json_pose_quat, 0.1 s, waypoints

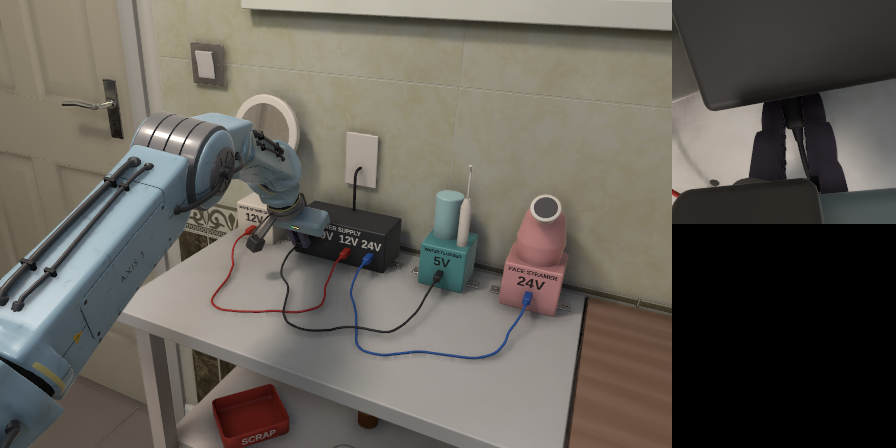R 818 134 43, 44 1 -90, 0 -100 -1, 11. Base. Camera -16 -365 522, 81 40 -42, 45 -89 2
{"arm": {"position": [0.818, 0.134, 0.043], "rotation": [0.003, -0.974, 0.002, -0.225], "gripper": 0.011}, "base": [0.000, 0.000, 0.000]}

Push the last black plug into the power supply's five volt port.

{"arm": {"position": [0.830, 0.135, 0.043], "rotation": [0.004, -0.970, -0.007, -0.243], "gripper": 0.000}}
